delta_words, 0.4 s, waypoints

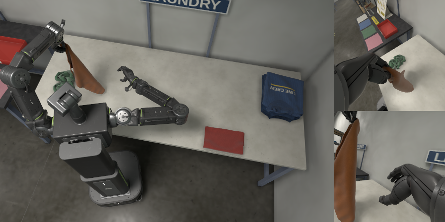R -269 1357 941, -67 67 32, -20 -57 80, 49, tips 12 8 104, 18 70 105, 3 70 105, -10 71 102, -23 73 92. L -551 1136 978, 38 91 19, 92 -34 -19, 0, tips 10 -48 98, 18 -44 104, 3 -44 104, -11 -41 102, -24 -42 92. Base. Camera 2467, 2 89 45, 100 -2 0

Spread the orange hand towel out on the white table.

R right 0 tipaway 0 open 1t500500500i500500500m500500500r500500500l501500500 L right 0 tipaway 0t505489493i499513494m501505497r500500500 B500500500
